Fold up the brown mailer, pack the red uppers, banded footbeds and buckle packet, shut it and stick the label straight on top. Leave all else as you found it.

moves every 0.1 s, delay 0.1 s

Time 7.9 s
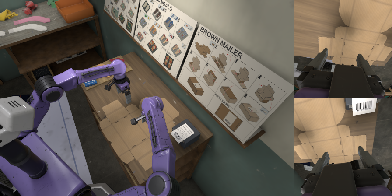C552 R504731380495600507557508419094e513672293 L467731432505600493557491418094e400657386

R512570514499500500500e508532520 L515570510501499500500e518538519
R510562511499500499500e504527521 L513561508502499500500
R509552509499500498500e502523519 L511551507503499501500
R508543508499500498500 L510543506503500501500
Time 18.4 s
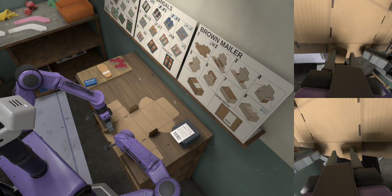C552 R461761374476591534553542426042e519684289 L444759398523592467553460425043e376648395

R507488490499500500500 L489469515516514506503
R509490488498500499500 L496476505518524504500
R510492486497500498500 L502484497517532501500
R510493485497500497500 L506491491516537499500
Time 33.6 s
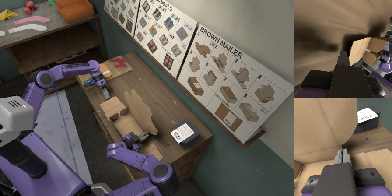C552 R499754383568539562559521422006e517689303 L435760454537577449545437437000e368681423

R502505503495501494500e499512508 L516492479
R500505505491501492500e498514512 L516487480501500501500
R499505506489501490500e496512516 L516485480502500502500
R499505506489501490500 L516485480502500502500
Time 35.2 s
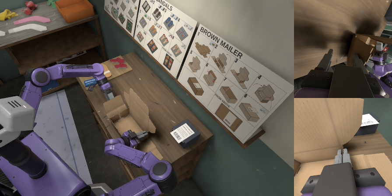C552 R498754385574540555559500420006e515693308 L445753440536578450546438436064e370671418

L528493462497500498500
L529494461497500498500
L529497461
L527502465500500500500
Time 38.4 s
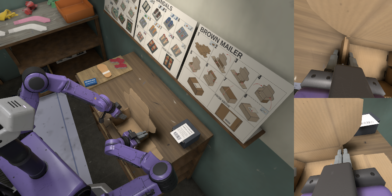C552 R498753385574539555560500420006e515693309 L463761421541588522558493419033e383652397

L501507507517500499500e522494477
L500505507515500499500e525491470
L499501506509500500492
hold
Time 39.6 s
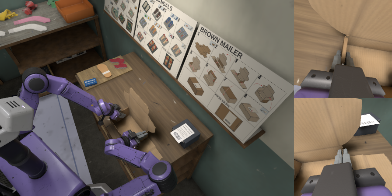C552 R497753385574539555560501420006e515693309 L462761423545582534557503418017e385652395

L501523501
hold
L502517501502499502497
L502514501
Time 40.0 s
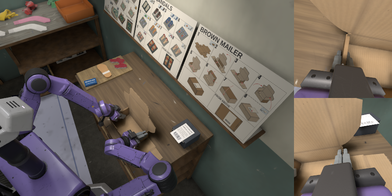C552 R497753385574539555560500420006e515693309 L462763423544583535558504418015e386653395

L502513501502499502495
hold
hold
hold
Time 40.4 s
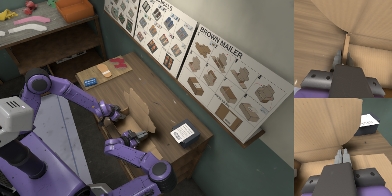C552 R497753385574539555560500420006e515693309 L462764423543583535558504418014e387653395

R502505501500500499524
hold
hold
hold
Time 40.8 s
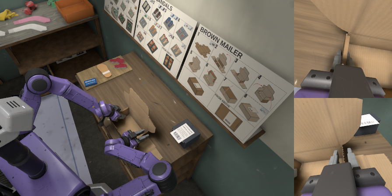C552 R497753385574539555560501420030e515693309 L462764423543583535558504418014e387653395

R502502499498501501500
R497490494493502508500
R493478488488502516500
R493470479485501525500e511478456
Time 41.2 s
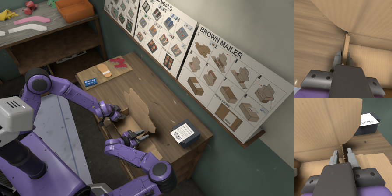C552 R497752384572544553559500419030e516690306 L462764423543583535558504418014e387653395

R497473469483499531494e515485437
R506482457483498535500e516500420
R513492449485496539491
R522505443489493544500 L503508501
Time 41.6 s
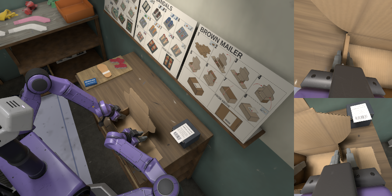C552 R495744375556570544559504419024e520687290 L462764423543583535558504418014e387653395

R530516441494491548494 L503505501
R538526443500489550500
R540530447505488548500
R537528456508490541500
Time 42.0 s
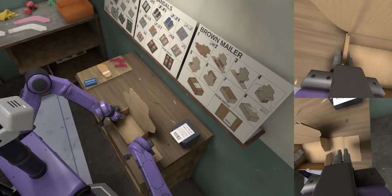C552 R503747357510592539559526423008e519698254 L462764423543583534558504418014e387653395

R530522467508493532492
R520514480505496519500
R511508491502498510500
hold
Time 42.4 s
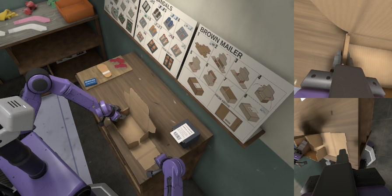C552 R513755344471584546550554432000e511706238 L462764423543584534557504418014e387653395

hold
R501501500500500500500
hold
hold
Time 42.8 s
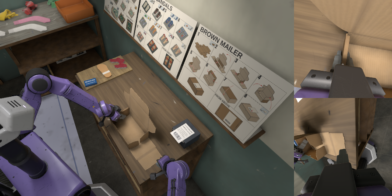C552 R514755344468583545549556433000e511706237 L462764423543584534557504418014e387653395

R501501501
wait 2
R502502502
hold
R502502502
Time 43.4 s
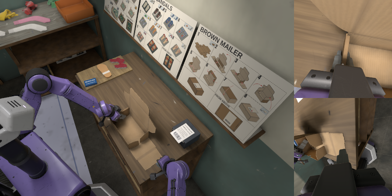C552 R514755344468583546549556433000e511706237 L462764423543584534558504418014e387653395

hold
hold
R501506501502500502500 L501505503497499497500
R500511502504500504500 L501505503492499493500
R500515502506501506500 L500505504487499490500
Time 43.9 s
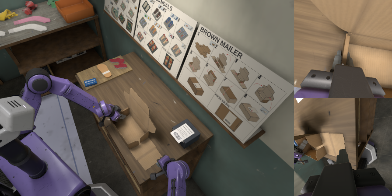C552 R514756344467582547548557433000e511706237 L462764423544584533558502418014e385653396

R498515504507501506500 L500505505486499489500
R493510512 L500505505490499491500
R487504519
R485497523 L501505503502500500500
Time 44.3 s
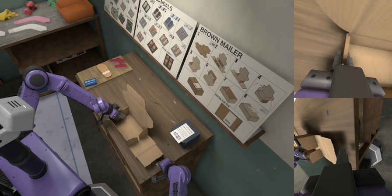C552 R513760346463577552544564437000e511706238 L462764423552583521558484420014e379655403

R485492523 L502505502507500503500
R486487522499500499500 L502505502511500506500e515499490
R486485522497500498500 L502505501512500507500
R486485522 L502505501512501507500
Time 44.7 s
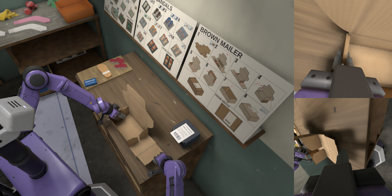C552 R509758351463577552544564437000e513705241 L462764423549583525558490419014e381654400

R486487521 L502505501511501507500
R490492516 L502505502508501504500
R494496509500500500540
R497500505500500500540
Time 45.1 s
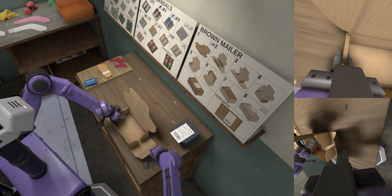C552 R504754358464579550546561436000e516703247 L462764423543584534558503419014e387653394

R498502504500500500540
R500502503500500500524
hold
hold
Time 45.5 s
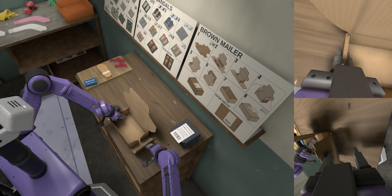C552 R504753359464579550546561436064e516703248 L462764423543583534558504419014e387653394

R499501503
R493499512501500501500
R485497523503500502500
R478494534504500503500
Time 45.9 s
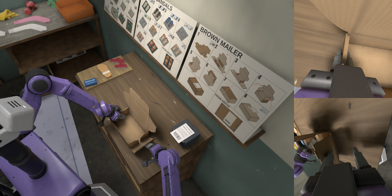C552 R503753359464579550545562436064e517703248 L462764423543583534558504419014e387653394

R474493539e512497533
R473495541503500502500e511496537
R473498540502500502500
R475502537500500501500
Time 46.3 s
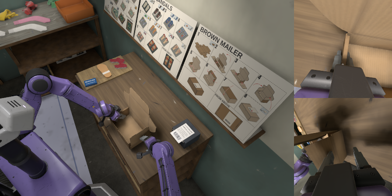C552 R495751371462576553544565438064e520701258 L462764423543583534558504419014e387653394

R478504533498500498500
R483509525493501494500
R489514517489502490500
R496516509487503486500
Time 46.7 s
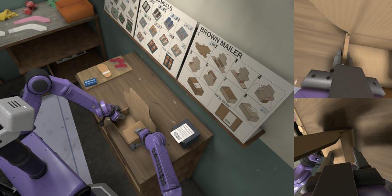C552 R488751381463577552544564437064e522698271 L462764423543583534558504419014e387653394

R502515504488505482492e498483529
R505513501490506480500e496481526
R507511500492506478487e495481524
R507510500494506478500
